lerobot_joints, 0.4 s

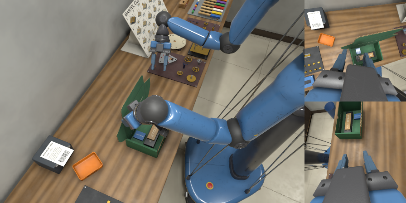R joints 15 6 98 41 -109 -87, 465 -181 991, 2 64 -77, 99 -10 -5, 48. L joints 9 11 116 28 -105 -37, 539 184 1106, 38 -39 -84, -66 -75 5, 52. Torso joints 817. Base. Camera 434 613 1806, 4 -58 -81, -100 -9 1
{"right_j1.pos": 15.3, "right_j2.pos": 6.1, "right_j3.pos": 97.8, "right_j4.pos": 40.8, "right_j5.pos": -109.0, "right_j6.pos": -86.6, "right_grip.pos": 51, "left_j1.pos": 9.1, "left_j2.pos": 10.7, "left_j3.pos": 116.5, "left_j4.pos": 27.5, "left_j5.pos": -105.1, "left_j6.pos": -36.9, "left_grip.pos": 55, "t1.pos": 816.5, "forward.pos": 0.0, "left.pos": 0.0, "turn_left.pos": 0.0}

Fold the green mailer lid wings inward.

{"right_j1.pos": 15.3, "right_j2.pos": 6.3, "right_j3.pos": 97.6, "right_j4.pos": 40.8, "right_j5.pos": -108.9, "right_j6.pos": -86.7, "right_grip.pos": 51, "left_j1.pos": 9.0, "left_j2.pos": 10.8, "left_j3.pos": 116.3, "left_j4.pos": 27.4, "left_j5.pos": -105.0, "left_j6.pos": -36.8, "left_grip.pos": 55, "t1.pos": 816.5, "forward.pos": 1.3, "left.pos": 73.3, "turn_left.pos": -5.8}
